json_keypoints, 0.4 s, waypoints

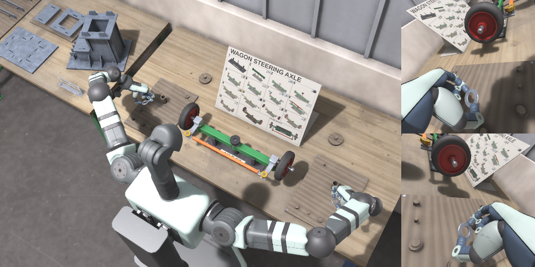R 418 -453 69, -23 25 -94, 73 69 0, 15, tips 14 20 91, 15 56 91, 5 38 53, -9 36 47. L 419 453 71, -24 -24 -94, -72 69 1, 14, tips 14 -20 91, 15 -56 92, 5 -38 53, -8 -36 47. Base. Camera -306 -552 1743, 37 36 -86, 55 -83 -11
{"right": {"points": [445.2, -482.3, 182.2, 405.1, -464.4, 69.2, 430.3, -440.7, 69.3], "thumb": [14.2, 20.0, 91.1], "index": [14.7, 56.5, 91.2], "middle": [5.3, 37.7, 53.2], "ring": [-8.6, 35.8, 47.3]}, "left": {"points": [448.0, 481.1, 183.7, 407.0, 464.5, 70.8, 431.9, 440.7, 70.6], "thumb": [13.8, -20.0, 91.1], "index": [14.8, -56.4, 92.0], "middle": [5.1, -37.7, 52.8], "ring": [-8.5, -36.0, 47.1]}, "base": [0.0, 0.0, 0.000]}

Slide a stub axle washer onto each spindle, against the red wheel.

{"right": {"points": [468.4, -476.4, 170.6, 415.7, -419.5, 78.4, 433.9, -410.1, 76.2], "thumb": [14.1, 22.9, 89.4], "index": [15.3, 51.5, 89.4], "ring": [-8.6, 35.9, 47.2]}, "left": {"points": [471.2, 474.5, 170.6, 417.2, 418.6, 78.7, 434.9, 409.2, 76.2], "thumb": [13.7, -23.6, 89.4], "index": [15.3, -51.0, 90.2], "middle": [5.1, -37.2, 53.4], "ring": [-8.4, -35.6, 47.4]}, "base": [0.0, 0.1, 0.000]}
